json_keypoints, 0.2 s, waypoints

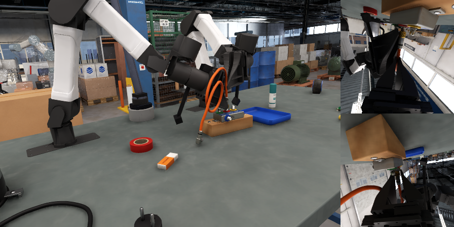R 320 115 76, 34 83 -44, -93 37 0, 17. L 321 133 132, 33 -94 -11, 94 33 4, 6. Camera 763 -390 241, -79 55 -26, 58 81 -7
{"right": {"points": [278.9, 15.1, 128.6, 336.7, 108.0, 75.9, 302.3, 121.9, 75.7]}, "left": {"points": [281.5, 245.6, 146.0, 333.3, 137.3, 133.0, 309.1, 128.9, 132.0]}}

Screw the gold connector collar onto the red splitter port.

{"left": {"points": [281.4, 245.5, 146.1, 330.6, 136.4, 132.9, 311.7, 129.8, 132.2]}}
